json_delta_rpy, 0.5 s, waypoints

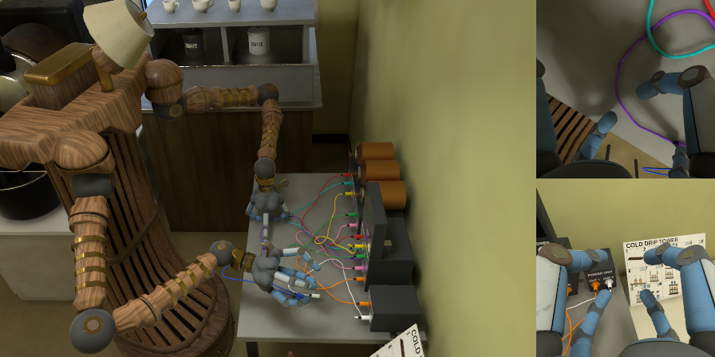R 770 -241 247, 98 3 -18, -11 -71 -70, 76, tips 0 -48 179, 48 0 179, 0 47 179, -48 0 179. L 486 184 17, 0 0 -100, 97 25 0, 45, tips 0 33 163, 144 0 160, 0 -31 162, -143 0 160. Base. Camera 950 -1029 1328, -27 72 -64, 95 31 -5

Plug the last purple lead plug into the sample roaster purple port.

{"right": {"position": {"x": -0.2, "y": 0.1, "z": 0.2}, "rotation": {"roll": 0.1, "pitch": 0.0, "yaw": 0.0}, "thumb": {"thumb_x": 0.0, "thumb_y": 0.2, "thumb_z": 0.0}, "index": {"index_x": 0.6, "index_y": 0.0, "index_z": -0.2}, "middle": {"middle_x": -0.2, "middle_y": -0.1, "middle_z": -0.1}, "ring": {"ring_x": -0.3, "ring_y": 0.2, "ring_z": 0.0}}, "left": {"position": {"x": 0.2, "y": -3.1, "z": 19.9}, "grip": 0.22, "thumb": {"thumb_x": 0.0, "thumb_y": -0.4, "thumb_z": -0.3}, "index": {"index_x": 2.0, "index_y": 0.0, "index_z": -2.0}, "middle": {"middle_x": 0.0, "middle_y": 0.0, "middle_z": 1.0}, "ring": {"ring_x": -3.1, "ring_y": 0.0, "ring_z": -2.6}}, "base": {"forward": 0.2, "left": 0.1, "turn_left": 0.0}}
